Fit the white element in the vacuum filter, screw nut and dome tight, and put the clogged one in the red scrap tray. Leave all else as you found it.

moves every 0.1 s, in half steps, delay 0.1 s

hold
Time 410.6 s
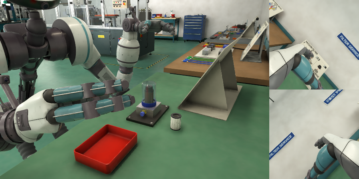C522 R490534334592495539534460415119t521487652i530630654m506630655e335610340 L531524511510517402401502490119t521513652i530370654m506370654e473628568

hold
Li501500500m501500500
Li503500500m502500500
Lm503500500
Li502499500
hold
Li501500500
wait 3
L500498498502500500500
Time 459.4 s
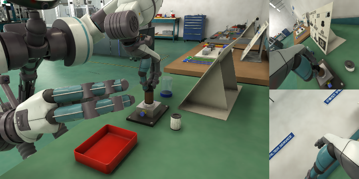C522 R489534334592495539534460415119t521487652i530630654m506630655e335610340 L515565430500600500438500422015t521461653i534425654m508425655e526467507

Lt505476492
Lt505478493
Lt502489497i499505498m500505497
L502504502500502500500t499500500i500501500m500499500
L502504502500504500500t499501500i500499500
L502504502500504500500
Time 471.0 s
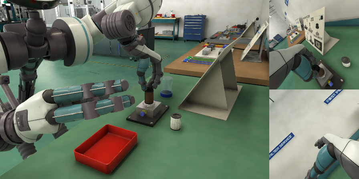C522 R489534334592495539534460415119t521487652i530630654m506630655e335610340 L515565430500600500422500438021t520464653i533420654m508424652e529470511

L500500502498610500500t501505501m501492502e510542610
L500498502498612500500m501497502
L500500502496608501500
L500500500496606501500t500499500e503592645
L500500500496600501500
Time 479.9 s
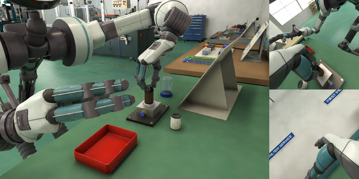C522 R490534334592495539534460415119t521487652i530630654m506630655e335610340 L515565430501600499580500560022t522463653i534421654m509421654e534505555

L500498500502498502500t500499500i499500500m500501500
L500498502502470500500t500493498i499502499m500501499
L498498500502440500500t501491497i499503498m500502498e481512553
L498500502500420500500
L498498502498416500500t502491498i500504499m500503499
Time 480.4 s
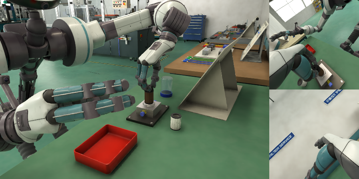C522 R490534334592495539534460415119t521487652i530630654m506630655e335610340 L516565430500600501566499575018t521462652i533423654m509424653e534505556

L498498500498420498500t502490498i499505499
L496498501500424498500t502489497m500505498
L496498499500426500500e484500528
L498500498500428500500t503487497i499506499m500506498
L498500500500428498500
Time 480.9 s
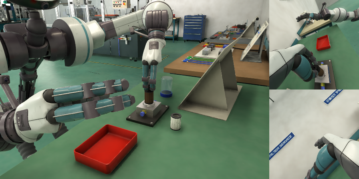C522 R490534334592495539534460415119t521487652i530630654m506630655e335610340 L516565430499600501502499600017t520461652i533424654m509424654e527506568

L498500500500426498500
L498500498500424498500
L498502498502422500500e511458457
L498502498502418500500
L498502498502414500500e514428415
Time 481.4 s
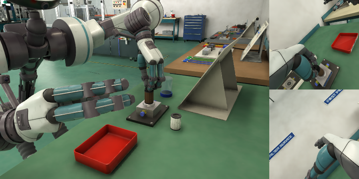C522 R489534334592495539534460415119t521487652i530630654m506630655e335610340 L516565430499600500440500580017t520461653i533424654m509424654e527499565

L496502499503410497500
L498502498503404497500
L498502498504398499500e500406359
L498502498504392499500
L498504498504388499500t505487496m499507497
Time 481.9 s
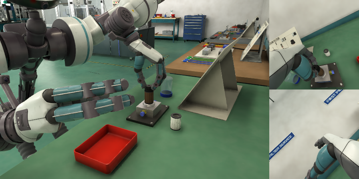C522 R489534334592495539534460415119t521487652i530630654m506630655e335610340 L515564431499600498400499509017t520461653i533423654m509424654e529479540

L498502498506386499500e488446361
L500502498506388499500t504489497m500505498
L500502500504410501500t501495499i500503499m500502499
L500502500504438501500t499500500i500501500m501499500e495490448
L500502500502470502500t499500500i500499500m500498500
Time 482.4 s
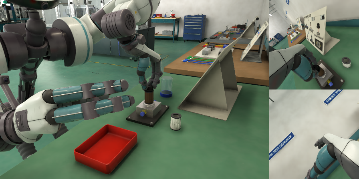C522 R489534333592495539534460415119t521487652i530630654m506630655e335610340 L515564430500600499431499428017t521462653i534423654m509425654e526466511

L502502500502492500500t500501500
L502502500502522500500i500499500m500498501
L500502500502552500500t500502500i500497500m500497501
L500500502500580500500t501506500i500494500m500493500e510518563
L500500502498598500500t501506500i500494500
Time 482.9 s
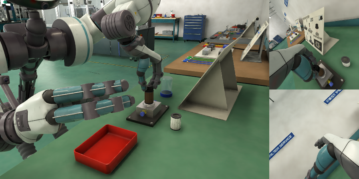C522 R489534333592495539534460415119t521487652i530630654m506630655e335610340 L515565430500600501420501439024t520465653i534420654m509421654e526466510

L500500502498608500500t501504500
L500498500498612500500m500498500e516562638
L500498500496610501500
L502498500496606501500
L502500502496598501500
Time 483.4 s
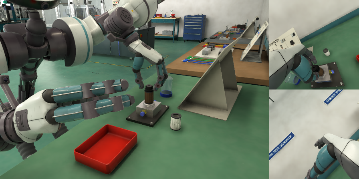C522 R489534334592495539534460415119t521487652i530630654m506630655e335610340 L515565430500600501404500529034t521470653i534415655m509415654e529478538

L502500500496592501500
L502498500497588503500
L502498500497584503500
L502498500495578503500
L502498500497576503500
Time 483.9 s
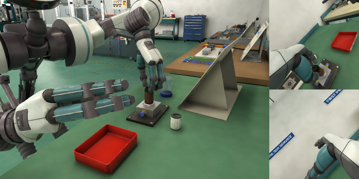C522 R489534334592495539534460415119t521487652i530630654m506630655e335610340 L515565430501600502453499588034t521470653i534415655m509415654e527498564

L502498498497574503500
L502500498497574503500
L502500498498572502500
L502500500498572502500
L500498498498574502500
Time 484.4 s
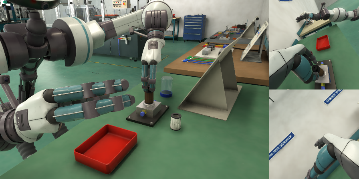C522 R490534334592495539534460415119t521487652i530630654m506630655e335610340 L515565430501600500516499599034t521470653i534415655m509415654e527506569

L502500498498576502500t500498500i500501500m500501500e525506456
L502500498500582502500t500495500i500505500m500504500
L502500498500588502500t500492500m500508500
L499498496500574502500t500496500i500505500m500504500
L499500496502548502500t500497500i500505500m500504500
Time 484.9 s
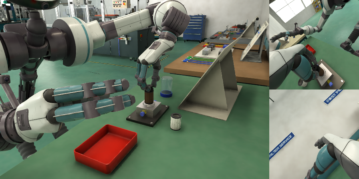C522 R490534334592495539534460415119t521487652i530630654m506630655e335610340 L516565430501600499577500564023t521464653i534420655m509421654e533505557

L498500500502524502500t500501500i500501500m500499500
L498500500502510502500t500496499i500501499m500501500
Lt501491498i499503499m500503499
Lt501487496i499505498m500506498
L500498500t501487496
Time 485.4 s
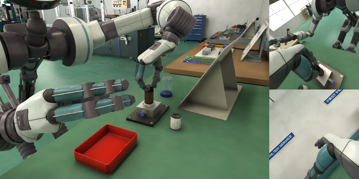C522 R490534334592495539534460415119t521487652i530630654m506630655e335610340 L516565430500600500586500551019t521462653i533423654m509423654e536504550

L500498500500490500500
L500498500500476500500t501487497i499505499m500506498
L500498500500452500500
L498498500500428500500
L498498500500416500500
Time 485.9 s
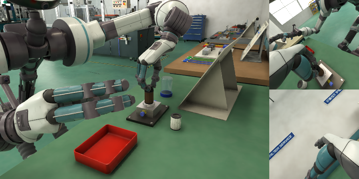C522 R490534334592495539534460415119t521487652i530630654m506630655e335610340 L516565430500600501571500570018t521462653i533424654m509422654e534504555

L498498500500418498500e472510561
L498500500500422498500
L498500500500426498500
L498500500500428500500
L498500500500428500500e489488515
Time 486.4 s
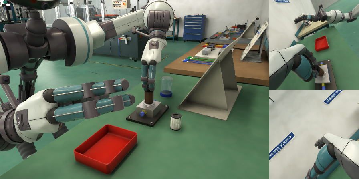C522 R489534334592495539534460415119t521487652i530630654m506630655e335610340 L515565430500600501509499600018t520462653i533424654m509422654e527505568

L500500500500426498500
L500502500500426498500t504487496i500504499m499507497
L498502500502424498500e505458466
L500502498502424498500e511454448
L500502498503418497500e523454427
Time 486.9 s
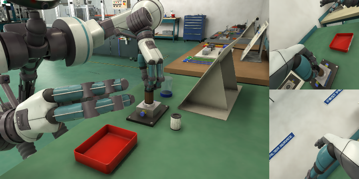C522 R489534334592495539534460415119t521487652i530630654m506630655e335610340 L515564430499600499446500584018t521461652i534424654m509422654e526499567

L500502500504412499500e523442407
L500502498504408499500
L498502498504402499500e508410367
L498502500504396499500
L500502500506392499500e496422349
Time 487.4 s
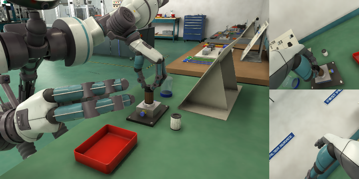C522 R489534334592495539534460415119t521487652i530630654m506630655e335610340 L515564430499600498404499529018t521462652i534425654m509422654e530484544

L500502500506388499500
L500502500506386499500e490454367
L500502500506394499500t501491498i499502499m500505498
L500502500506420501500t500498500i500501500m500501500
L500502502504450501500t500501500i500499500m500499500e497496460
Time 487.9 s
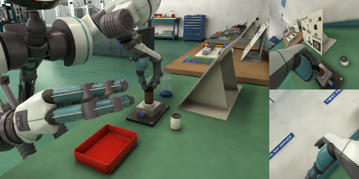C522 R489534333592495539534460415119t521487652i530630654m506630655e335610340 L515564430501600499427499432018t521462653i533424654m509422654e528469513

hold
L500502502502504502500t501500500i500499500m500498500
L500500500502536500500t501500500i500498500m500498500
L500500500500564500500t501503500i500496500m500496500
L500500502498588500500t500505500i500493500m500495500e510522574
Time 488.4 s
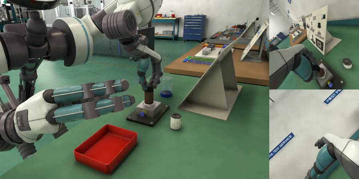C522 R490534334592495539534460415119t521487652i530630654m506630655e335610340 L515565430500600500426500433023t522464653i534422654m509420654e528469509

L500500502498604500500t500505500
L500500502498612500500t500502500e515554624
L500500500498612500500i500498500m500499500
L500500500496608501500
L502498502496604501500e496596644
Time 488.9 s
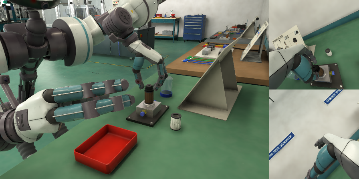C522 R489534334592495539534460415119t521487652i530630654m506630655e335610340 L515565430500600501402500518033t522469653i534415654m509415654e530478534

L502498502496598501500
L502498500496592501500
L502498500496588501500
L502498500496582501500
L502500500497578503500
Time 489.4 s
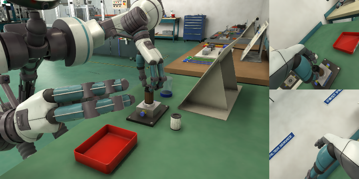C522 R489534334592495539534460415119t521487652i530630654m506630655e335610340 L515565430501600502447499585033t522469653i534415654m509415654e528499562

L502500500497576503500
L502500498497576503500
L502498498498576502500
L502498498498576502500
L502498498498576502500
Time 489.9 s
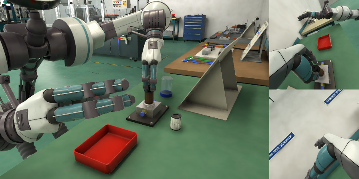C522 R490534334592495539534460415119t521487652i530630654m506630655e335610340 L515564430501600501511499599033t522469653i534415654m509415654e527507569

L502500500498576502500i500499500e522504460
L502500500500582502500t500497500i500502500m500504500
L502502498500588502500t500493500i500506500m500507500
L501500496500582502500t500491500i500509500m500504500
L499498496500558502500t500497500i500503500m500505500
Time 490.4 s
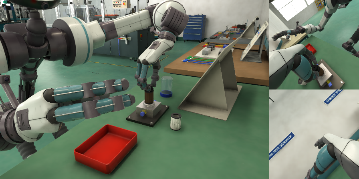C522 R490534334592495539534460415119t521487652i530630654m506630655e335610340 L516565430501600499573500568024t522464653i534419654m509420654e533506558

Lt500502500i500503500m500504500
L498498500502492502500t500499499i500499500m501500500
L498500502502464502500t500492498i499502500m500501499
L500500502500436500500t501486497i499505499m500504498e478514558
L498500502500418500500t502486497i499506499
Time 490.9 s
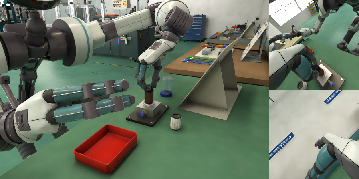C522 R490534334592495539534460415119t521487652i530630654m506630655e335610340 L516565430500600501574500567019t521462653i533422654m509423654e535505554

L498498500500416500500t502486497m500505498
L496500501500422500500i499506498m500507497
L496500501500426498500e479504544
L496500499500426498500t503486496m499507497
L498500500498426498500
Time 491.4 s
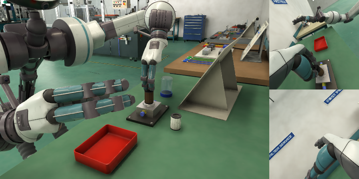C522 R490534334592495539534460415119t521487652i530630654m506630655e335610340 L516565430500600501513499599018t520462653i533424654m509423654e528507567

L498500498500426498500e495486505
L498500498500426498500
L498502498500424500500
L498502498500422498500e509454457
L498502498502418498500
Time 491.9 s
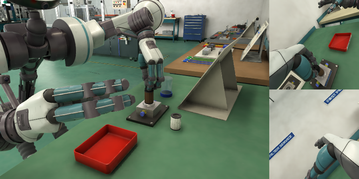C522 R490534334592495539534460415119t521487652i530630654m506630655e335610340 L516564430499600500456500590018t520461653i533424654m508423654e527502567

L497502497502412500500e515422409
L497502497504408499500
L498502498504402499500e506404368
L498502498503398497500
L500502498504392499500
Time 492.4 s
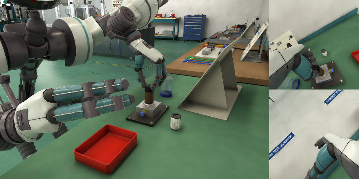C522 R489534334592495539534460415119t521487652i530630654m506630655e335610340 L515564431499600499403499524018t520461653i533424654m508423654e529483546

L500502498504388499500e491432353
L500502498506386499500
L500502498506390499500e489468386
L500502500504414499500
L502502500504444499500
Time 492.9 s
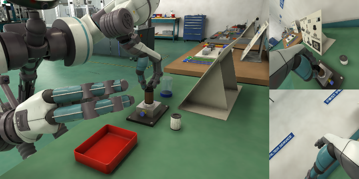C522 R489534333592495539534460415119t521487652i530630654m506630655e335610340 L514564430500600499425499434017t521461653i533424654m508423654e527468514

L502502502502472502500
L502502502502490502500
hold
hold
L500500500500500500500
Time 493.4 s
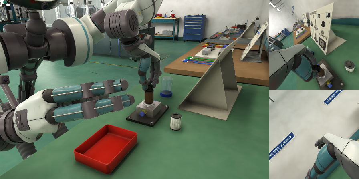C522 R489534334592495539534460415119t521487652i530630654m506630655e335610340 L514564430500600500438500422017t520462653i533424654m508423654e526467508

hold
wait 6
Li500505499m500505498
L500502502500502500500t501493498i500502499m500503499
L502502502500504500500t500501500i499500500m499500500
Li499499500m500499500
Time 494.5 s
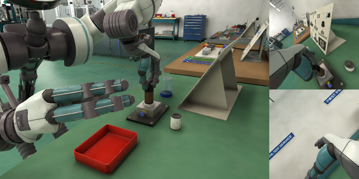C522 R489534334592495539534460415119t521487652i530630654m506630655e335610340 L514564430500600500437500422018t521462653i534423654m508423654e526466508

L502502502500508502500i500499500m500498500
L500502500500532500500t501500500i500499500
L500502500500558500500t500501500i500498500m500498500
L500500502500584500500t500505500i500494500m500494500e511520567
L502500502498600500500t500505500i501494500
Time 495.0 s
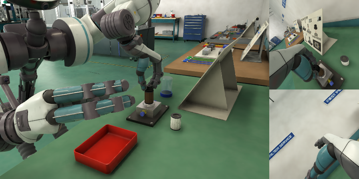C522 R489534334592495539534460415119t521487652i530630654m506630655e335610340 L515564430500600500418500443023t520464653i533421654m508421654e526467511

L502500502498610500500t501504500m501495500
L500500500498612500500i500498501m501498501e514568638
L500498500496608501500
L502498502496604501500
L502498502496598501500
